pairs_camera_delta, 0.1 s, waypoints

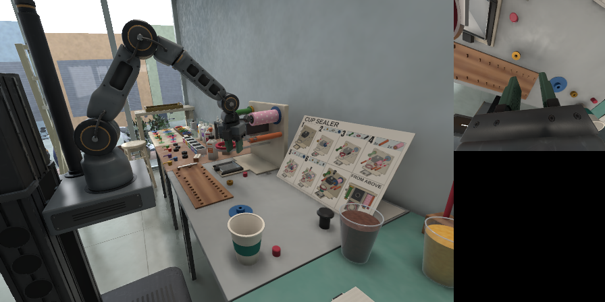R 32 -11 869, 15 90 41, 84 10 -53, 35. Base. Camera 452, -7 -95 -32

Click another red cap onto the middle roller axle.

position x=+29 y=+37 z=-63 rotation rx=-10.3 ry=-2.4 rz=+4.7 | base forward=+0 left=+0 turn_left=+0.0
